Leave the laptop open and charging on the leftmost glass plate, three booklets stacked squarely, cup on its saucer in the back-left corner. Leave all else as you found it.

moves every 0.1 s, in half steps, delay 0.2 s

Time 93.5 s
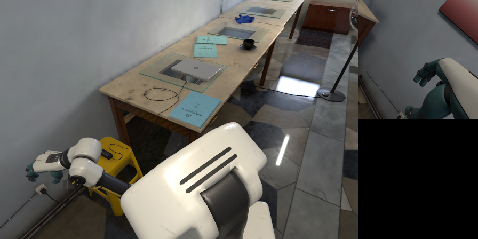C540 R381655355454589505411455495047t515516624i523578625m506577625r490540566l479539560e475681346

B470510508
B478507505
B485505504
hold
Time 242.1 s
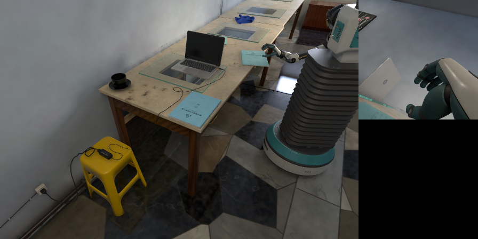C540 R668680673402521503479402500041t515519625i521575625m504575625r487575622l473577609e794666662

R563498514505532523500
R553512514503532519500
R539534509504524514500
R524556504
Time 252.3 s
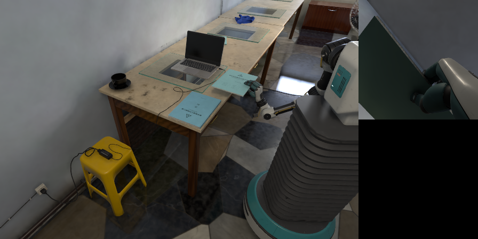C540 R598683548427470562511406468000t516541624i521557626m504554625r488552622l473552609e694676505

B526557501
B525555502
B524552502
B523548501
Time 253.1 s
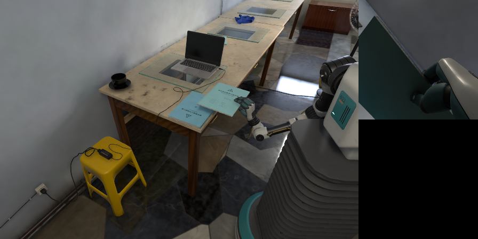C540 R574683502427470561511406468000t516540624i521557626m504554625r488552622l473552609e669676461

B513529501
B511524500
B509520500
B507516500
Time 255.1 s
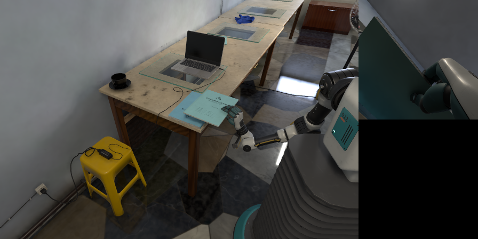C540 R553686489426471560512406468000t516540624i521557626m504554625r488552621l472552609e648677442

R487528506486500497500
R494516502482498495500
R499506498480498494500
R502504499480498494500
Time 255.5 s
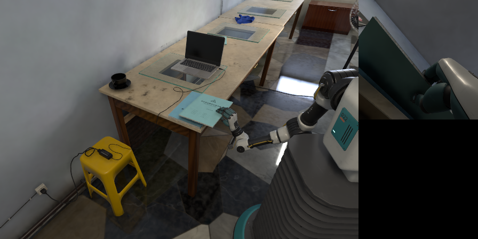C540 R548693492424479562509403478000t515540624i521556626m504554625r488552621l472552609e639679440

R502502499480498494500r501495497l501499500
R502502499480498494500
R501500497486498497500
R501498497
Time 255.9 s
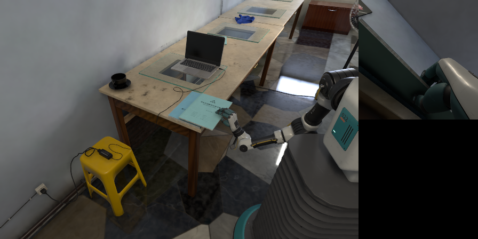C540 R548695492423492563504400492001t514538625i521554625m504554625r488553621l472553610e646678440

R499496498498500501500t499538480i498478488m500490495r500494497l502496499
hold
R501496497
hold
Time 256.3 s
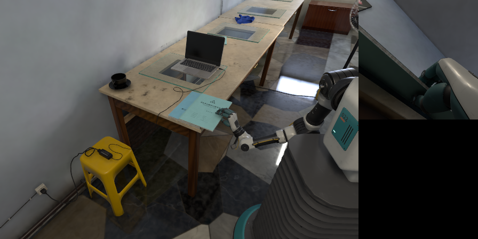C540 R548696492423495563503400495001t514538625i521554625m504554625r487554621l472554610e647678440

Rt499521492i498489495m501495498r501497499l501498499
Rt501500500i499500500m501500500r501500500l501500500
Rt500498500i500502500m500502500r500502500l500502500
R499498498500500500500t500496500i501504500m500504500r500504500l500503500
R499498498t500491499i501511500m499511499r500509500l500515500
Rt501483499i500518500m500516500r500514500l501517499
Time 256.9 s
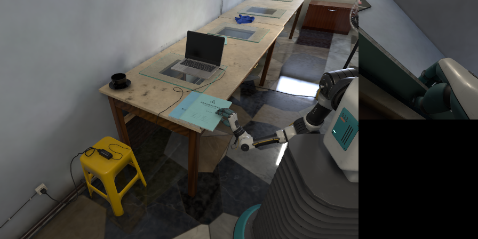C540 R548695492423494563503400495005t514535625i521555625m503555626r487555622l472555610e647678440

Rt501488499i500513500r500514500l501513499
Ri499507500l501508499
Rt500499500m501502500
Rt500501500
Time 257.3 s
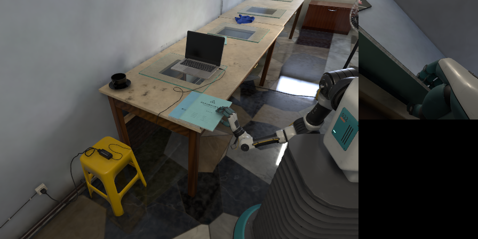C540 R548695492423495563503400495035t515521624i522571625m503571625r487571622l472572609e647678440

R514496489499500498500
R538496474496500498500
R557498459493500497500
R564496455493500497500
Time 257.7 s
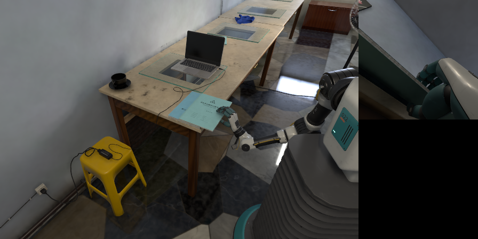C540 R550696491423496563502400496035t515522624i521572625m504572625r487572622l473574609e648678440

R550496464495500496500
R525496480
hold
R497498499
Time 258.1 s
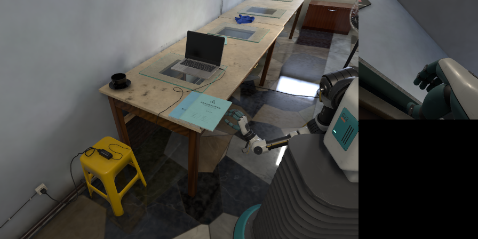C540 R561696484423500564500400500035t515522624i521572625m504572625r487572622l473574609e662675437

hold
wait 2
Rt505502501i500504501m500501500
Rt529515498i501521500m500513503r500505501l500501500
Rt548536485i503544492m500541501r499525501l497509499
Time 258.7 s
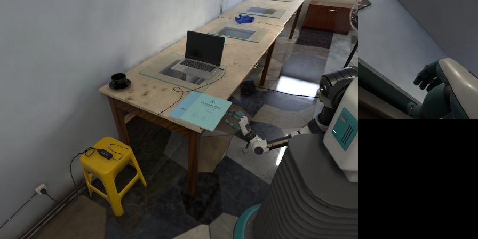C540 R561696483423500563500400500035t515522624i521572625m504572625r487572622l473574609e662675437

Rt547554468i505559478m500559492r497546495l493521496
Rt521562457i504546476m500561479r496559481l490536487
Rt494551461i503524484m500537481r497542480l491534482
Rt484530478i501509492r498522485l495524483
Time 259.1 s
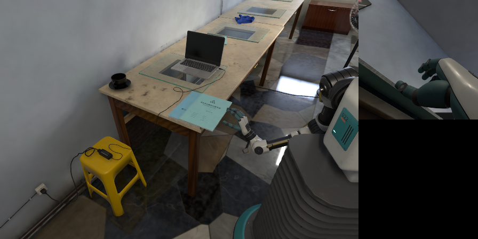C540 R561696483423500563500400500045t569563605i525625613m504621624r485607621l468589607e662675437

Rt490510493i501506493m500509491r499510491l497513487
Rt494503500m501507493r499507493l499507493
R492512498492498498500l499504496
R478538499480498494500
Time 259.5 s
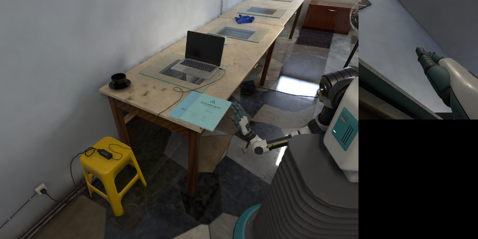C540 R561696483423500563500400500028t558603575i527641599m504650606r483642601l461620587e662675437

R468558501469496489500t499501499
R462564503465496486500t501500499
R463556505470496486500t501500499
R463540509477498491500t500500499
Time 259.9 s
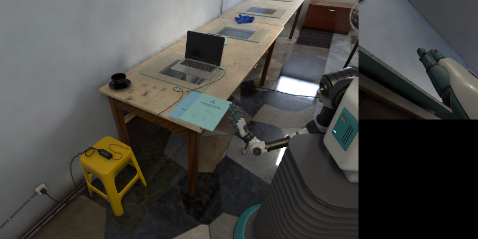C540 R558703484422510562496401512030t556603575i527643596m505653602r482645598l460623585e660677435

R463524516487498494500
R457508522
R453500527
R450498529t500500501
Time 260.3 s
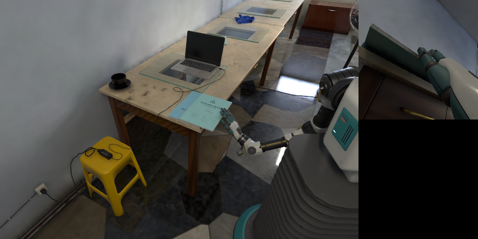C540 R549713486422526557489405528029t556604574i527643596m505653602r482645597l460623585e652679436

R450498529
R452496528t499500501l500499501
R460496523t500499501
R470498516
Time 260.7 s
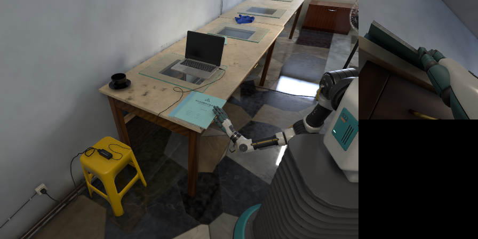C540 R540713491422526557489405528029t556604574i527643596m505653602r482645597l460623585e644679438

R499486498
R536462475t499500500
R568442457t500501500
R578432451
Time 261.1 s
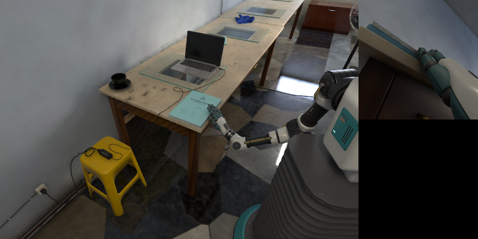C540 R535712495422526557489405528029t555604575i527643596m505653602r482645597l460623585e638679439

R561444462500500500500t501500500
R530470481
hold
R497498499
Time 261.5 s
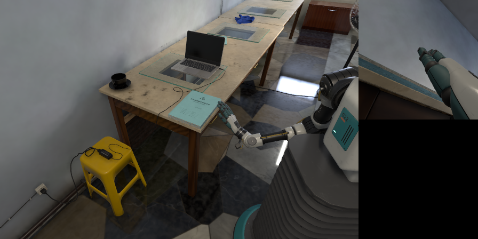C540 R548701487422527557488405528029t555604574i527643596m505653602r482645597l460622585e659675442

hold
R493494497501498502500
R468472490502488503500
R437448483504478507500
